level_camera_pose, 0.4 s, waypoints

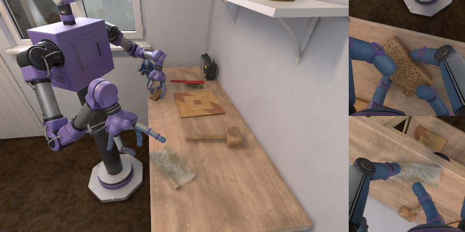R -163 596 525, 38 90 -22, 30 11 95, 38, tips 0 -29 179, 144 0 159, 0 29 179, -146 0 157. L -141 727 1178, -16 95 -27, -89 -2 46, 56, tips 0 22 179, 34 0 132, 0 -54 185, -35 0 132. Camera 754, 1 63 78, 100 -1 0
R459649381538590478530511595038t500500500i500500500m500500500r500500500 L465682544484595473411498546056t500500500i500500500m500500500r500500500

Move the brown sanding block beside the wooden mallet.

Rt500500499i502500498 L468672545485595473411498546041t500486493m500517497
